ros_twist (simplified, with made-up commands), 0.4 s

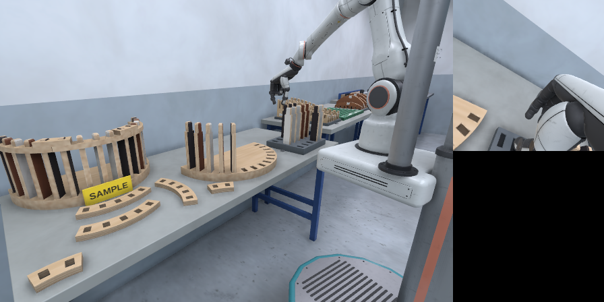R 682 -77 246, 0 1 -100, 99 12 0, 24, tips 21 35 176, 21 99 178, 9 62 105, -14 57 94, -31 55 84. Base. Camera -341 849 402, 83 -47 -31, -50 -87 -2

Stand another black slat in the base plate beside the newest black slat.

twist: {linear: {x: 0.102, y: -0.205, z: -0.001}, angular: {x: -0.01, y: 0.00, z: 0.22}}
gripper: {position: 0.024}
thumb: {thumb_x: 0.000, thumb_y: 0.000, thumb_z: 0.000}
index: {index_x: 0.000, index_y: 0.000, index_z: 0.000}
middle: {middle_x: 0.000, middle_y: 0.000, middle_z: 0.000}
ring: {ring_x: 0.000, ring_y: 0.000, ring_z: 0.000}
little: {little_x: 0.000, little_y: 0.000, little_z: 0.000}
cmd_vel: {linear: {x: 0.000, y: 0.000}, angular: {z: 0.000}}
